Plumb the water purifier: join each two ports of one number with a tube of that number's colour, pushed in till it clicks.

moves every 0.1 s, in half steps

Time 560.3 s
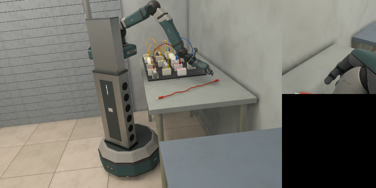C523 R607628609561576522536498407013t515527625i515567626m506543574e520517646

R549542527506500489500
R529526516505500493500
hold
hold
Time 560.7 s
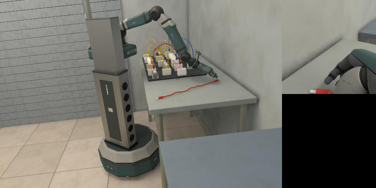C523 R614634613565572525536500407013t515527625i515567626m506543574e524525647

hold
hold
hold
R507508495500500500500
R516518489
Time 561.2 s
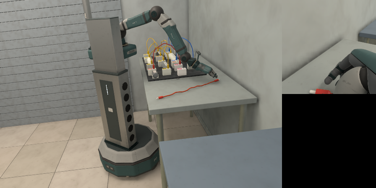C523 R614634612565572525536500407013t515527625i515567626m506543574e524525647

R515526490
R507526495
R502522498
R500518500
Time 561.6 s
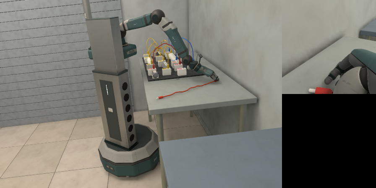C523 R616639611565572525536500407013t515527625i515567626m506543574e526531646

R500512500
hold
Rt500499500
Rt500502500i500499500
Rt500506499i500495499m500500499
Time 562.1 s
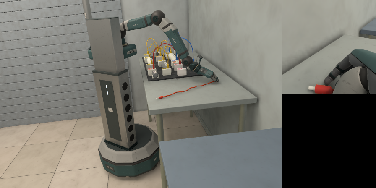C523 R616641611565572525536500407012t516528625i515566626m506543574e526532646

R500502498t500510498i501491498m500500497
Rt500511497i501490497m500500497
Rt500508498i501493498m500500497
R500500500t499495501i499504501m500500502
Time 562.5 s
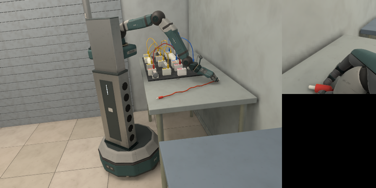C523 R616641611565572525536500407002t516534623i516560624m507543570e526532646

R500502500t499496501m500500504
Rt499501500i500499500m500500502
Rt500504499i501495499m500500497
Rt500505499i501494499
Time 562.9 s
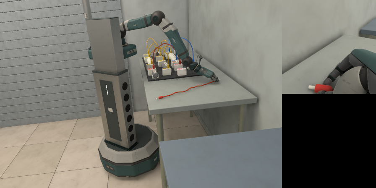C523 R616641611565572524536500407003t516534624i516560624m507543571e526532646

Rt500506499i501494499m500500497
Rt499507498m500500497
Rt500508498i501494498m500500497
Rm500500497
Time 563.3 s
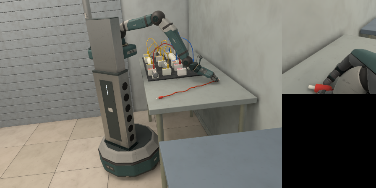C523 R616641611565572525536500407002t517535624i516560625m507543568e526532646

Rt499508498i501492498m500500497
Rm500500497
Rm500500497
R500498500t499511497i501490497m500501498
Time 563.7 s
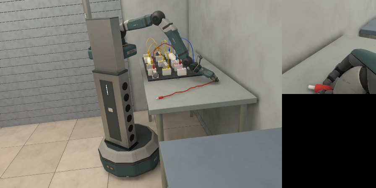C523 R616641611565572524536500407002t517535624i516559625m507544564e526532646

R500480502t500513496i502488496
R501458504502500502500i502487495m500501499
R505426515511502508500t501514495i502486495
R508404527521506517500
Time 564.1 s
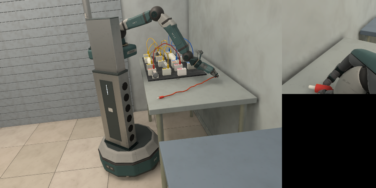C523 R617631613563573528534506406002t516535624i516559625m507545563e525525647

R513392541530508525500
R514396546535512531500
R516412546538516534500
R515430544537518539500
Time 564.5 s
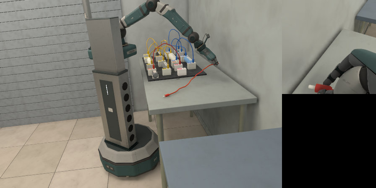C523 R619612622550576541521535409002t516536624i516559625m507545563e520510654

R515446542535520543500
R512460539533522543500
R508470537529524544500
R504476538525526545500
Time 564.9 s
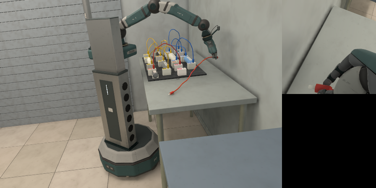C523 R620604630534579551493557418002t516536624i516559625m507545563e523513656

R494480537524526547500
R482484537520526547500
R465488536516528548500
R449492537514528548500
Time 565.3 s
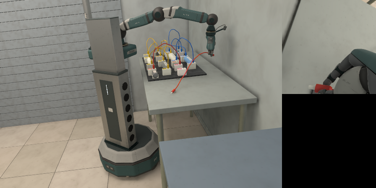C523 R615600638519580556458559431002t516536624i516559625m507545563e529527657

R435498537510528551500
R425502534508528551500
R416508532504526552500
R410508531502526552500
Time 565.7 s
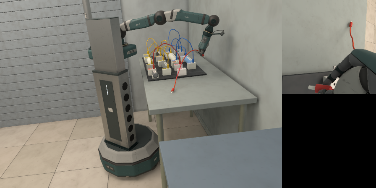C523 R599601645502581558428541444002t516536624i516559625m507545563e532533659

R404510534500526553500
R402512534496524551500
R402520536494520550500
R406530533493516546500t502513496
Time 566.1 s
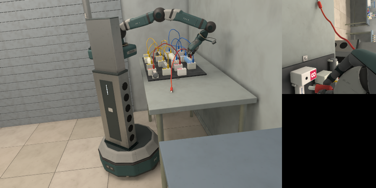C523 R579604651483581557410512457002t515536624i516559625m507545563e531528660

R428544528496510535500
R452554518498506523500
R471558511
R481552507501500504500
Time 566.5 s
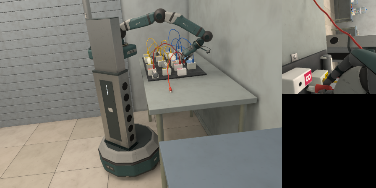C523 R569614654474579556408498461002t516535624i516559625m507545563e531530661

R489532506
R494512503
hold
R500500500
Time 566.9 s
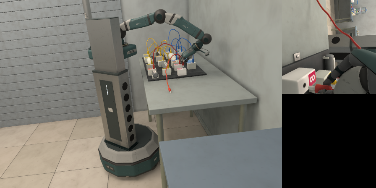C523 R568617655474578556408498460002t516535624i516559625m507545563e532531661

hold
R500504498
R497510496
R495512497
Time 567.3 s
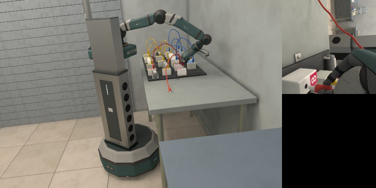C523 R568618655474578557408498461002t516535624i516559625m507545563e532532660

R498510498
R500508500
R500508500
R502508500498502502500
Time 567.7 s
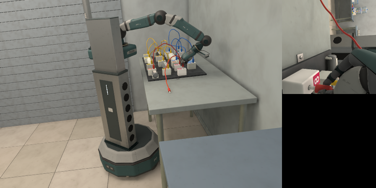C523 R568620654474578557408498461002t516535624i516559625m507545563e532533660

R502506500495504507500
R504504499493506509500t503514495
R504506499493506509500
R504506499493506509500
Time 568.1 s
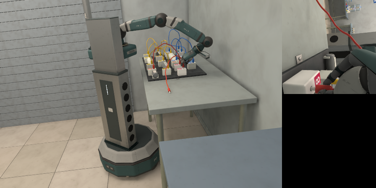C523 R569621654472579554407491464002t515536624i516559625m507545563e533537660

R504506499493506509500
hold
R500504500498502502500
hold
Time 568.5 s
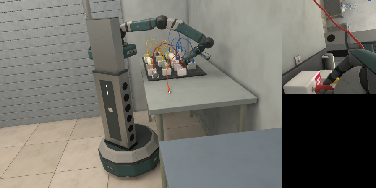C523 R569621654470579553407487467002t515536624i516559625m507545563e534541660

hold
hold
R502500502490506502500t505517494i503483494
R502500502480512501500t506526489i505474488m500500501
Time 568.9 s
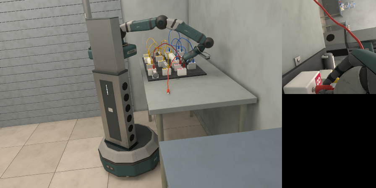C523 R569621654471582550406485470001t516536624i516559625m507545563e534541660

R503502504475516506500t506529487i506471486
R503504504475516510500t506530487m499500500
R502508502483510509500t506530486m500500499
R502512502t504530486i506471485
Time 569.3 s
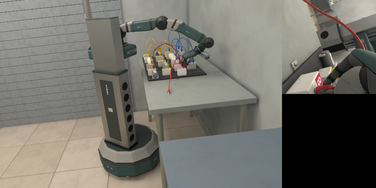C523 R570622654471586541405477480001t514536624i516559625m507545563e534542662

R500516500
R500518500
R500520502
R500518502
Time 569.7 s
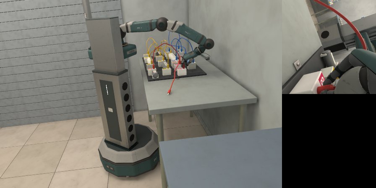C523 R570624654471586541405477481000t511537623i516559625m507545562e534545662

hold
R500514502
hold
hold
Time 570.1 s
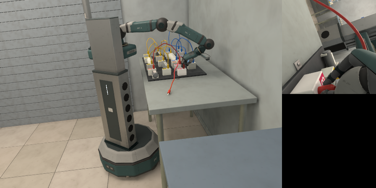C523 R570624653471586541405477481000t510538623i516559625m507545562e534545661

R500506502
R500498500500500500500
R500498500
Rt507528488
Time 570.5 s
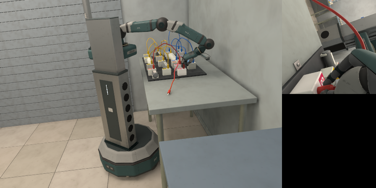C523 R570624653471586541405477481000t511537623i516559625m507545562e534545661

Rt506520492i504478490m500500502
Rt505503499i501495498m499499507
Rt504491501i498507500m499499510
Rt503489501i497509500m500501507
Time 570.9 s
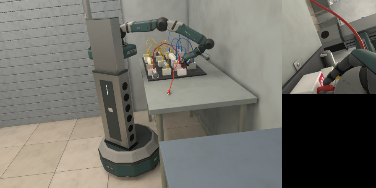C523 R570624653471586541405477481005t514533624i516563625m506543571e534545661

Rt502489501i497509500m500500502
Rt501495500i499504500m500500502
Rt500499500i500500501m500500502
Ri500499500m500500503
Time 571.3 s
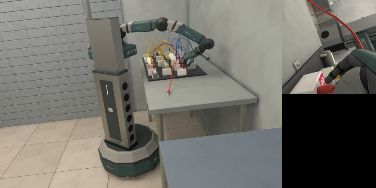C523 R570624653471586541405477481015t515526624i515568626m506544573e534545661

Rm500500503
Ri500499500
hold
hold
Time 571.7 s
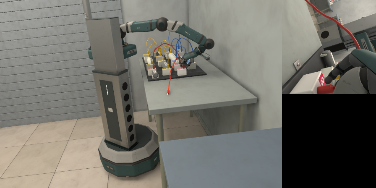C523 R570624653471586541405477481015t515526624i515568626m506543575e534545661

Rm499500501
hold
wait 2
R498500502m500501500
hold
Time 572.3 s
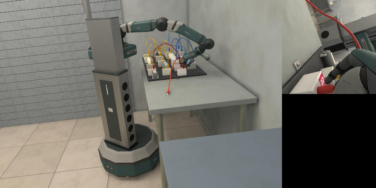C523 R570624654471586541405477481014t515526624i515567626m506543575e534545661

hold
hold
hold
R508490485501502492500
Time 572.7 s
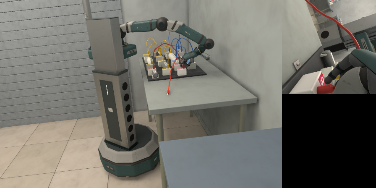C523 R570624654471586541405477481015t515526624i515567626m506544575e534544662

R511484468503502483500i500498500
R501484455514496473500t500501500i500499500m501500500
R484492450525486468500m500500499
R474498450530480463500
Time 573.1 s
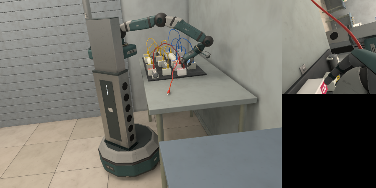C523 R570621646483586549403495476014t515527624i515566626m506544575e531535656

R469500448532474460500
R470500450528470457500
R470500452523470456500
R472500454519468454500
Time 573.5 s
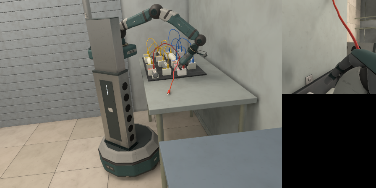C523 R564621636497577564413529460013t515527624i515566626m506544574e523520649

R472500454515464455500
R473500456511462456500
R473500456507460456500
R475500455502458459500
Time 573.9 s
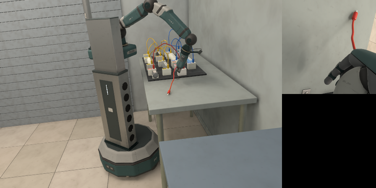C523 R558621626502571570440557444013t515527624i515566626m506544574e514509644

R475498455498456460500
R475498457494454462500
R475498457492452465500
R475498457489452467500
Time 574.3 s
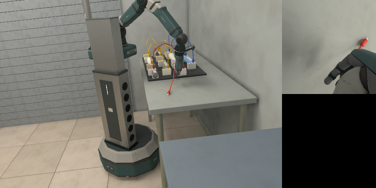C523 R553621616498573568478566428013t515527624i515566626m506544574e506501641

R477498457485452470500
R475496459481450473500
R475496459478450475500
R475498459476450478500
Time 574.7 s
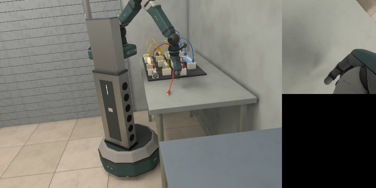C523 R548621607492582556517557420013t515527624i515566626m506544574e499496640

R475498459473450482500
R474500462471450484500
R474502462469452487500
R474504464466452489500
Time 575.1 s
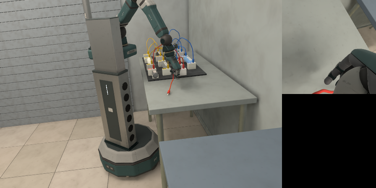C523 R542621598485593534551537422013t515527624i515566626m506544574e494492640

R474504464465452494500
R474508464463454496500
R474510464461456498500
R472516466460456500500
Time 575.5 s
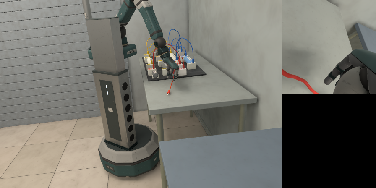C523 R537623590482598504575516436013t515527624i515566626m506544574e491491638

R472522466458458503500
R474528466456460505500
R474530466455462507500
R477526471459468509500
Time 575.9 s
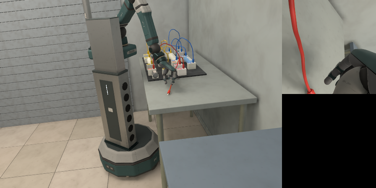C523 R532628581483593469591502458013t515527624i515566626m506544574e492495634

R480522477467476507500
R488514486481486505500
hold
hold
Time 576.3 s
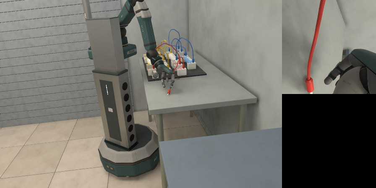C523 R529631578484586452595500468013t515527624i515566626m506544574e493499630

hold
R506514497502502500500
R511530494504502499500
R512536496
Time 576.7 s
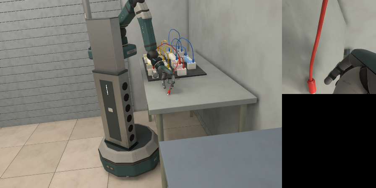C523 R530633577484587454595501468013t515527624i515566626m506544574e494502629

R508530501502500500500
R503524506
R503522506500498500500
R501514504
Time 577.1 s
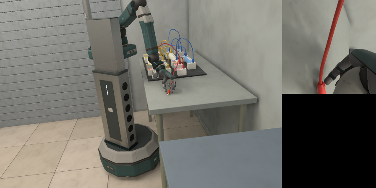C523 R531639578484588454595501468013t515527624i515566626m506544574e497506627

hold
hold
Rt500504500i500494500
hold
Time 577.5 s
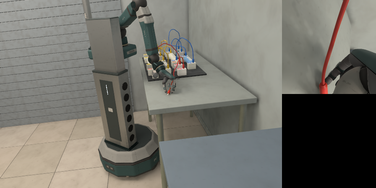C523 R531640578484587454595501468012t515528624i515565626m506544574e497507627

Rt500504500i500494500
Rt500504500i501494500
Ri501494500
Rt500499500i500498499
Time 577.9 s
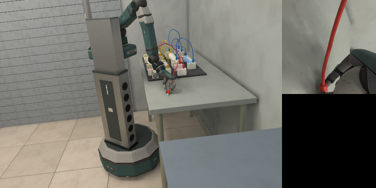C523 R531640578484587454595501468005t515532624i516559626m506544574e497507627

Rt500504499i500495498
Rt501509498i501492497m500500497
Rt501512497i502490497
Rm500500497
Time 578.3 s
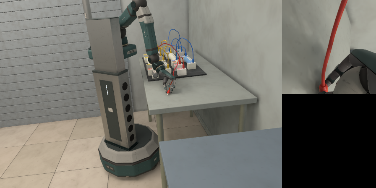C523 R531640578484587454595501468003t515532624i516557626m506544572e497507627

Rt501511497i502489497m500500497
Ri501489496m500500497
Rm500500497
hold
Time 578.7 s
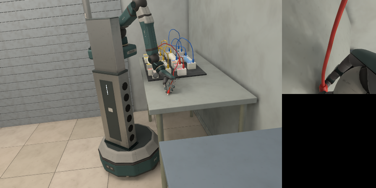C523 R531640578484587454595501468003t515532624i516557626m506544568e497507627

Rm500500497
hold
Rm500500497
hold
Rm500500497
R500496500t502513496i502488496
R500478500t502515495i502486495
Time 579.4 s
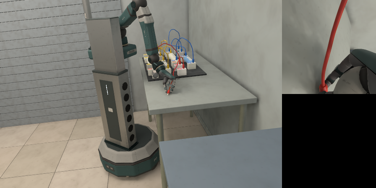C523 R531639578484587454595501468003t515532624i516557626m506545563e497506627

R502456502502502500500t502516495
R513428516503502495500t502515495
R526408534505500491500i503485494m500501500
R535396551506500489500
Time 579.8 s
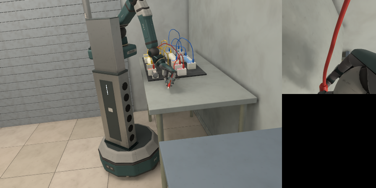C523 R534626581486589456595499468003t515533624i516557626m506545563e493496634

R539392556508500489500
R540390560510500488500
R540390560510500488500
R542392560510500488500
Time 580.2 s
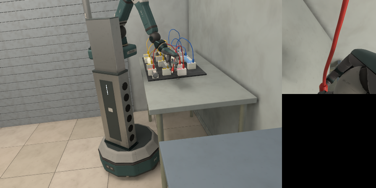C523 R542604593494592461594493467003t515533624i517557626m506545563e485480651

R542392560510500488500
R542392562510500488500
R541392564512500488500
R538398573514500488500
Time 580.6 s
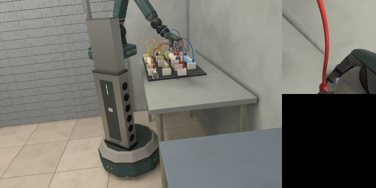C523 R551582606502595468593487467003t515533624i517557626m506545563e473471666

R535404581516500487500
R531414592518500487500
R524426601522502488500t503515495
R516442613525502490500
